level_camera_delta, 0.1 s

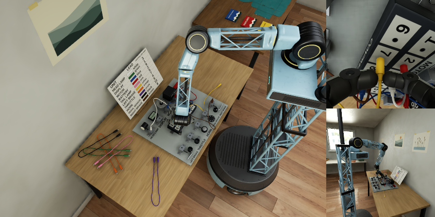R 137 1587 898, 10 87 48, -98 0 21, 5, tips 0 -16 158, 30 95 176, 0 13 161, -30 95 176. Base. Camera 1657, 0 85 53, 100 0 0

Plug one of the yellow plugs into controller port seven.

R499501499500500500501t500499500i500501500m500501500r500501500 B500500500
